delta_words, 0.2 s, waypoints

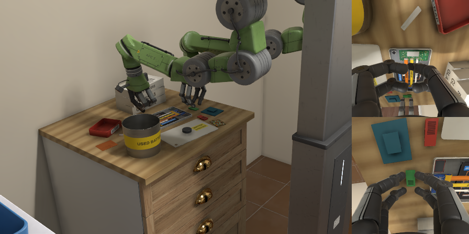R 33 701 1678, 0 100 0, -75 0 -66, 16, tips 19 -16 147, 18 16 147, -18 17 146, -18 -16 147. L -163 657 1528, 11 99 9, -64 0 77, 0, tips 0 0 147, 18 -11 108, -18 -11 108, -18 11 108. Base. Camera 1628, -2 41 91, 100 6 0

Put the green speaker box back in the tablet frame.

R down 2 tipaway 0 open 1t500500500i500500500m500500500r500500501 L right 0t500500500i500499501m500500500r500500500 B500500500
